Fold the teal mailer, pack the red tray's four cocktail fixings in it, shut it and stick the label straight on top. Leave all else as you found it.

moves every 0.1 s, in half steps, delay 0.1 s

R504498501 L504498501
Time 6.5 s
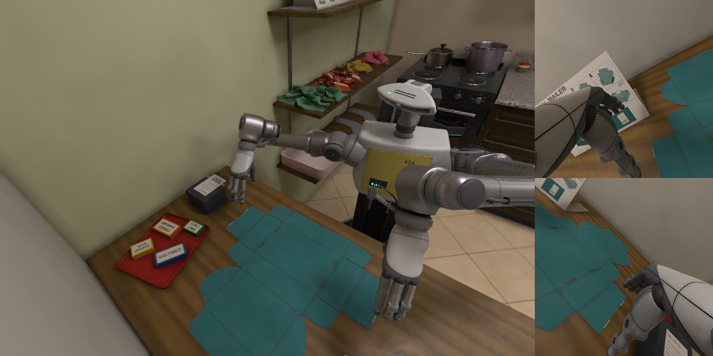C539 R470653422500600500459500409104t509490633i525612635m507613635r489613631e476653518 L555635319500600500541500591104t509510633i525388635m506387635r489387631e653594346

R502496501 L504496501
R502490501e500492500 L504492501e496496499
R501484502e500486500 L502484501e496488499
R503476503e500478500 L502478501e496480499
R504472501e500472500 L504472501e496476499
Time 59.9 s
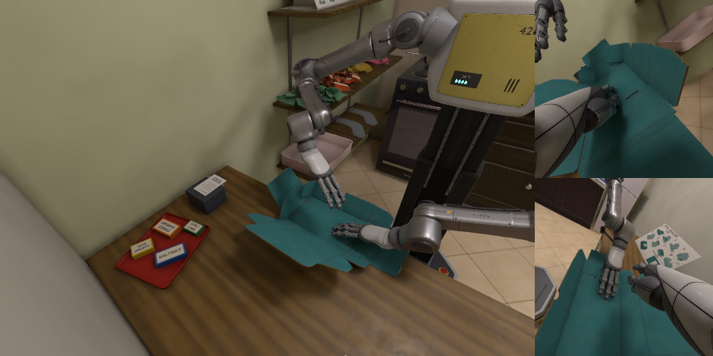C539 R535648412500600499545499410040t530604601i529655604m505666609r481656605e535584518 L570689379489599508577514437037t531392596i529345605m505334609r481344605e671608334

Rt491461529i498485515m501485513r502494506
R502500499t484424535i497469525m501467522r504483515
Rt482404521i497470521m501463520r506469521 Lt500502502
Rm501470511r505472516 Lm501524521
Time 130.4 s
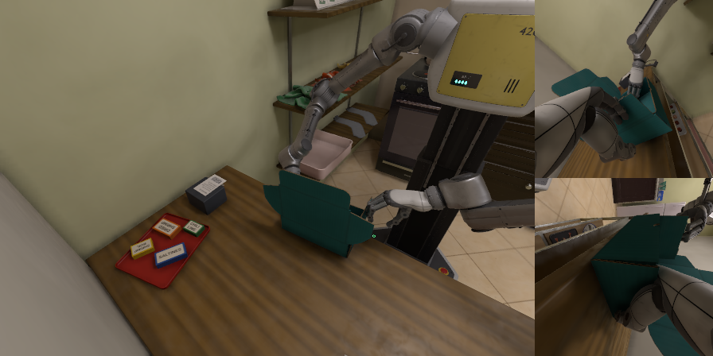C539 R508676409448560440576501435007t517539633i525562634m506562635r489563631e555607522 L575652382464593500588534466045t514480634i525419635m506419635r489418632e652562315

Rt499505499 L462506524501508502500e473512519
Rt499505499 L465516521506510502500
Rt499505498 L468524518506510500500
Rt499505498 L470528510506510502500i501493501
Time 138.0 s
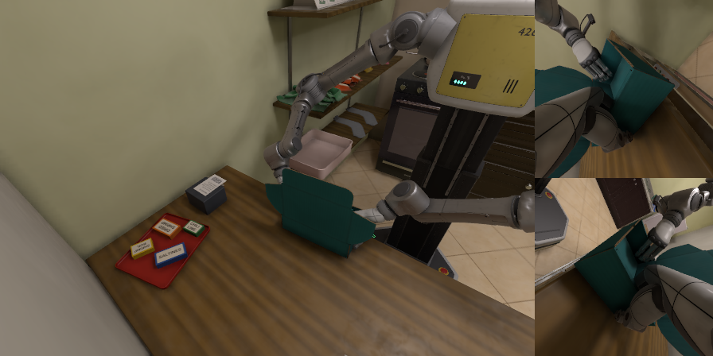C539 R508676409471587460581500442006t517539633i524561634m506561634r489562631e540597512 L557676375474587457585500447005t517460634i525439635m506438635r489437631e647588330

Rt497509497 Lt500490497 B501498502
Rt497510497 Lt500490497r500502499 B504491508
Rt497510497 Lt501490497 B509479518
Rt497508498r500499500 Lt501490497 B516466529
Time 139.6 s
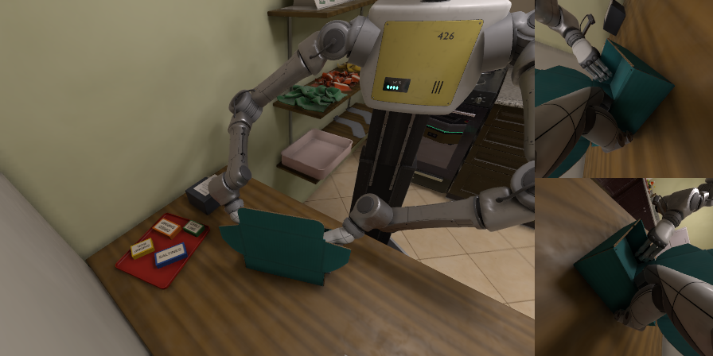C539 R474676371484587453595500469005t517539634i525560634m507561635r489562631e474597479 L531676353488587451597500475005t517459634i525438635m506437635r489437631e631588338

Rt497507498i499498499m500496498 Lt500490497
Rt497507498 Lt500490497m500504499
Rt497508497 Lt500490497
Rt497508497 Lt500490497r500501500
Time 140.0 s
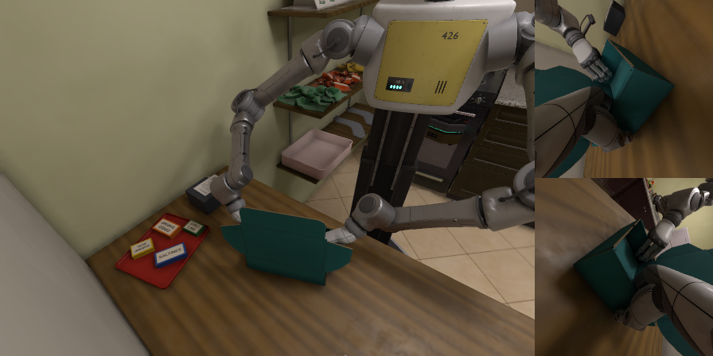C539 R474676371484587453595500469006t517539634i524561634m507561635r489562631e475597479 L532676353488587452597500475005t517460634i525438635m506438635r489437631e631588338

Rt497510497i500496499m499495498 Lt501490496
Rt498511497 Lt501490496
Rt497507498i500498499 Lt500490496r500502499
Rt497507497 Lt500490497
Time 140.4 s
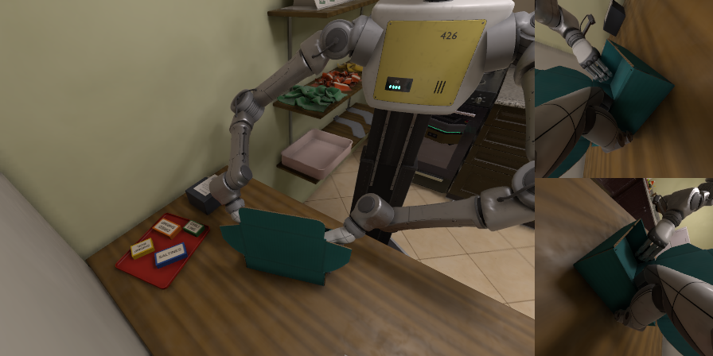C539 R474676371484587453595500469006t517539634i524561634m507561635r489562631e475597479 L532676353487587451597500475005t517460633i525438635m506438635r489437631e631588338

R502496501t497508497 L502496501t500490497
Rt498510497i499496499e497506497 Lt500490497e497500495
Rt498511497m500494498e494512500 Lt501490497r500501500e497504491
Rt498512497e491516503 Lt501490497e497508489
Rt498511496e491516503 Lt501490497e496508486
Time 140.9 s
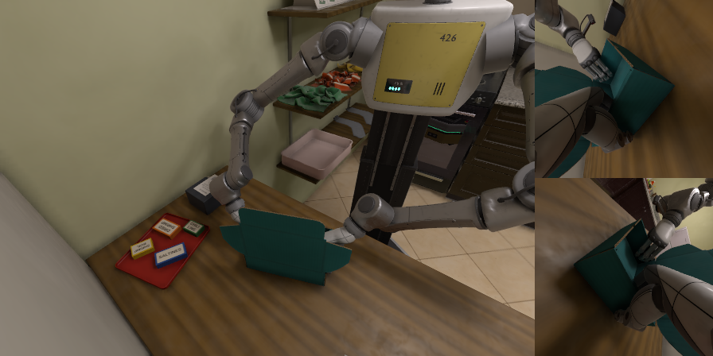C539 R474676371484587453595500469005t517539634i524561634m507561635r489562631e473599480 L532676353487587452597500475005t517460634i525439635m506438635r489437631e631589336

Rt498511496i500495498e488520505 Lt501490497r500502499e496508486
Rt498511496m499494497e488522505 Lt501490497e494508484
Rt498511496e488522505 Lt501490497m500504498e496508486
Rt498511496e491520503 Lt501490497r500501500e495508488
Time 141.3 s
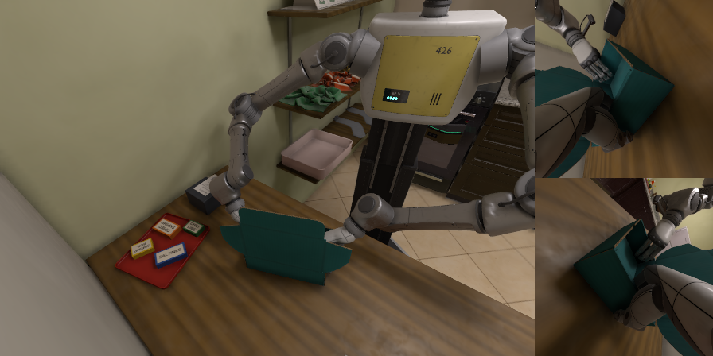C539 R474676371484587453595500469005t517539634i525560634m506561635r489562631e471603482 L532676353487587451597500475005t517460634i525439635m506438635r489437631e630590333

Rt498512496e491518502 Lt501490496e497508491
Rt498511496e494516500 Lt501490496e496506493
Rt498510497i499497499e496512499 L503500503t501490497r500502499e495504494
R503500503t498511497 Lt501490497e496504499
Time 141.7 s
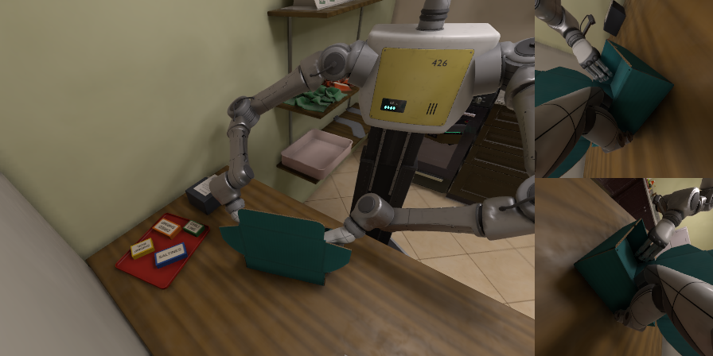C539 R474676371484587453595500468005t517539634i525560634m506561635r489562631e469605483 L531676353487587451597500475005t517460633i525439635m506438635r489437631e630591331

Rt498512496 Lt501490497
R502498501t498512496i499496498
Rt498512496
Rt498511496m500494497
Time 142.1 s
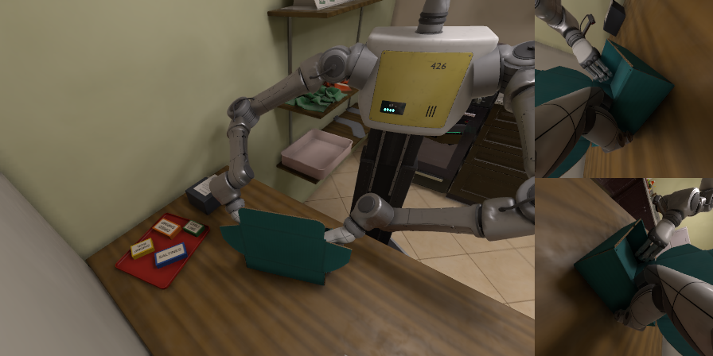C539 R474676371484587453595500469005t517539634i524561634m506561635r489562631e469606483 L532676354488587451597500475005t517460634i525439635m506438635r489437631e630592331

Rt498511496i500496499
R495498494t498511496 L496498493
R480498482500504500500t498511496 L482498478500502500500
R465498469500506500500t498511496 L465498463500506500500
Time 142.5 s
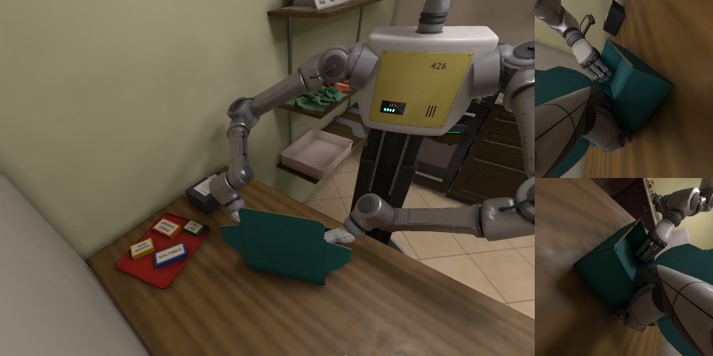C539 R473676371484587453595500468005t517539634i524561634m507561635r489562631e469606481 L531676353487587452597500475005t517460634i525439635m506438635r489437631e629591331

R452498459500508500500t498511496 L456498451500506500500
R454498459500508500500t498511496 L453498448500506500500e471486506
R464498468499506502500t497511497 L457498450499506502500e469486507
R478498483499504502500t497511497r500499500 L469496464e477492506
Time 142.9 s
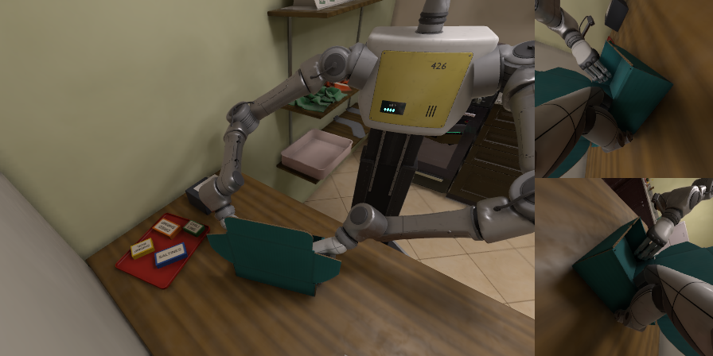C539 R464676362482587454593500464005t517539633i524561634m507561635r489562632e469608473 L521676343486587452596499471005t517459634i525438635m506438635r489437631e624588332

R492498493t497511496 L486496483
Rt498511496
Rt498511496
Rt497507498i500498499m500495498
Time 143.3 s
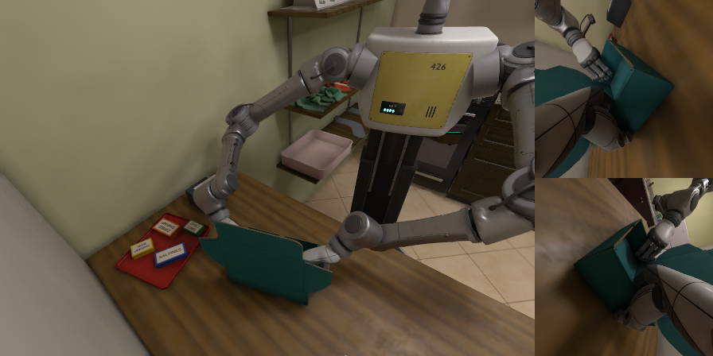C539 R462676361481587454593500463005t517539634i524561634m507561635r489562632e469608472 L518676339485586452595500470005t517460634i525439635m506438635r489437631e623588333

Rt497507498
Rt497507498
Rt497508498 L501500502
Rt497508497
Rt497508497
Rt497508497
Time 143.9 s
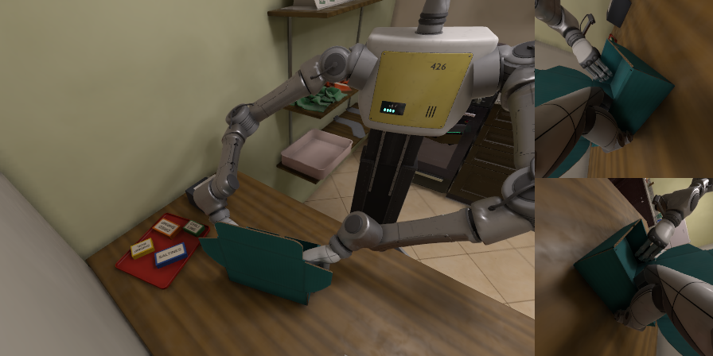C539 R462676361481587454593500463006t517539634i525561634m507560635r489562632e469608472 L518676340485586452595500470005t517460634i525439635m506438635r489437631e622588333

Rt497508498
Rt498506499m499497499 L504498501500502500500t501492498i499504499m500503499r500501500
R502496501t499502500i500499500m500499500 Lt500497500i500501500m500501500r500501500
R502494501t500500499i500501500m501500500r500501500 L502496501t500501500i500499500m500499500r500499500
R502494501t500499500m500501500 L502496501
R502494501i500501500r500501500 L502494501t500501499r500499500
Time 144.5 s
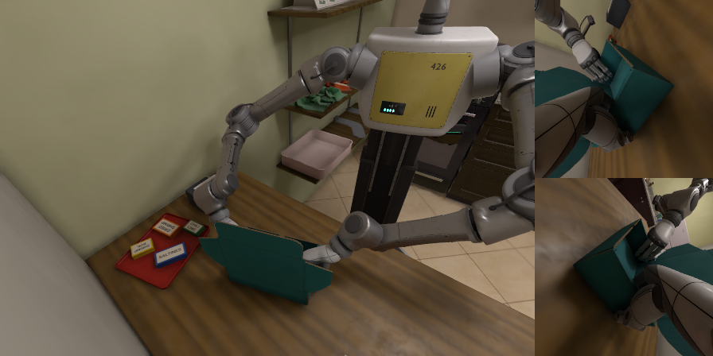C539 R462676361481587454593500463008t516537634i525561634m507561635r489562632e469608472 L518676340484586452595500469008t517461634i525437635m506437635r489436631e622588333

R504494501t500499500i500501500m500501500r500502500 Li500499500m500499500r500498500
R504492501t500497499i500503500m500503499r500504500 L504494501t500503500i500497500m500497500r500496500
Rt499493499i500508500m500509499r500508500 Lt499507500i500493500m500493500r500493500
Rt498491500i500512501m500512500r500510500 Lt498510500i500490500m500490500r500491500
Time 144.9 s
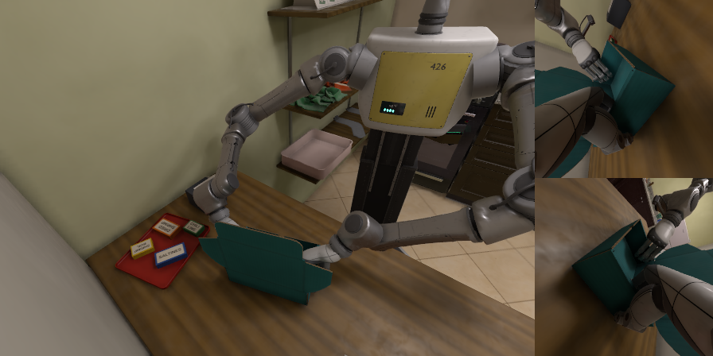C539 R462675361481587454593500463013t516535634i525564634m507564635r489566632e469607472 L518675340484586452595500469012t516463634i525435635m506434635r489433631e623587332

Rt498489501i500513501m500512501r500510500 L502498501t498512500i500488500m500489500r500490500
Rt498489501i500513501m500511501r500511500 Lt498512500i500488500m500489500r500489500
Rt498489500i500512500m500511500r500512500 Lt498511500i500488500m500489500r500489500
R503492503498500501500t499491500i500509500m500509500r500510500 L503492503498500501500t498510500i500490500m500490500r500490500
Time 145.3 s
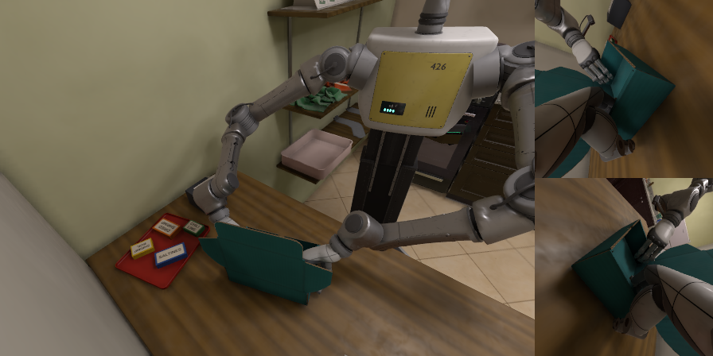C539 R462675361481587454593500463043t514521634i525581635m507580635r489580632e469607472 L518675339484586452595500469042t514478634i525420635m507420635r489419631e623587332

R507476511491502503500i500504500 L507476512491500503500
R511458520484502506500 L513458520486498506500
R513444525484504506500 L515444527486496506500
R514438523494510500500 L513438527495490503500
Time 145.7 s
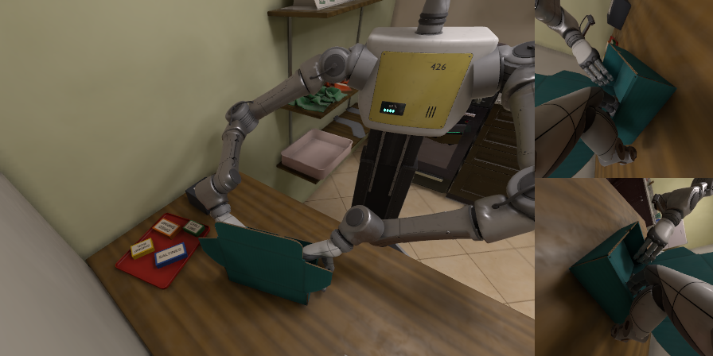C539 R463669363478583448592500462056t513515634i525587635m507587635r489588632e468605481 L519670342482583446595501470057t513486634i525412635m507412635r489412631e624585331

R513436520511520491500 L510436522513480498500e488448490
R510438515526528483500 L509438517531472495500e491440489
R509440513536532477500 L508438515543466494500e497446489
R509446513536530477500 L514442515547460497500e508458488
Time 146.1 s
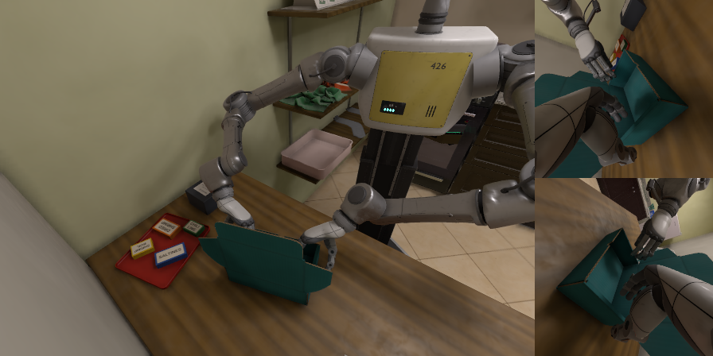C539 R465657367478589460585498448056t513514634i525587635m507587635r489588632e464595483 L521657347491589455599502484058t513486634i525412635m507412635r489412631e623575329

R507458511528524483500 L524452511544456505500
R507472506518516489500 L535464508538452511500
R505486504 L544478505533448516500
R503492503502502499500 L549486502527444521500
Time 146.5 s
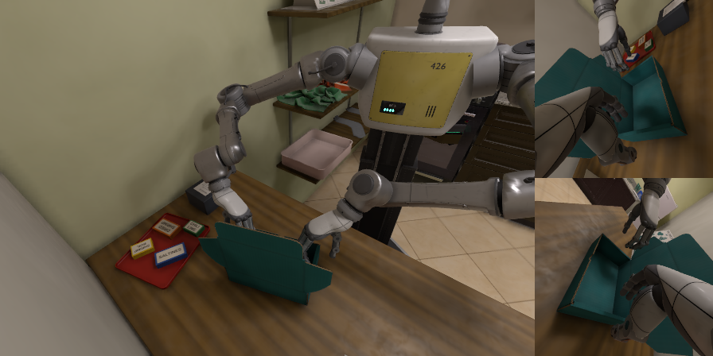C539 R466650370483596479576500435056t513514634i525587635m507587635r489588632e462591480 L526649350497598482598507518058t513486634i525412635m507412635r489412631e632577326

L551490503527442523500e564570502
L551490505527442523500e558566507
L551490505527444523500
L553490505525444522500
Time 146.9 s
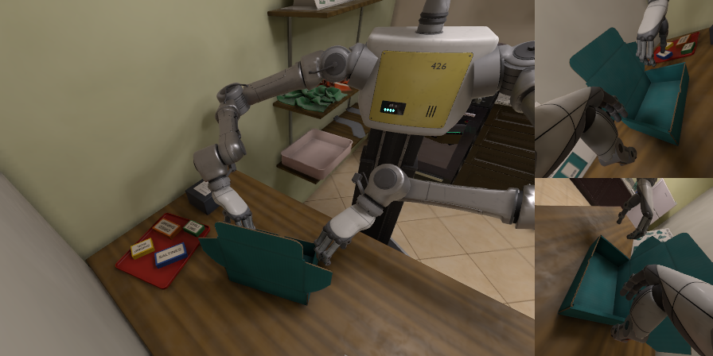C539 R466650370483596480576500435056t513514634i525587635m507587635r489588632e462590480 L536646351485599498581513557058t513486634i525412635m507412635r489412631e645591327

L553490503525442522500
L553490505525442520500e544564526
L553492505527444521500e540560528
L552492507525444522500e536560532
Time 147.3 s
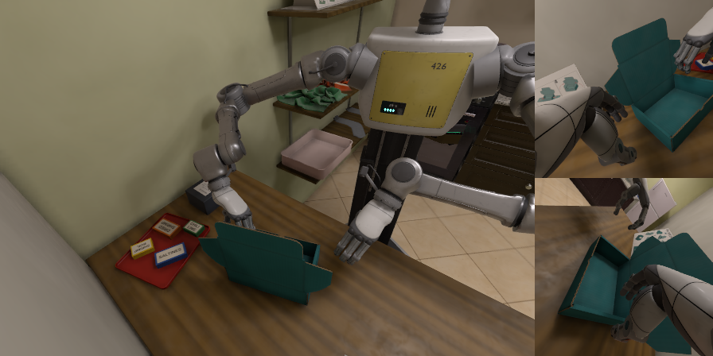C539 R466650370483596480576500435056t513514634i525587635m507587635r489588632e462590480 L545644352469595507550510586058t513486634i525412635m507412635r489412631e656605332

L546494505523450519500
L536494506518460516500
L522498504510478507500
L508498502501492502500
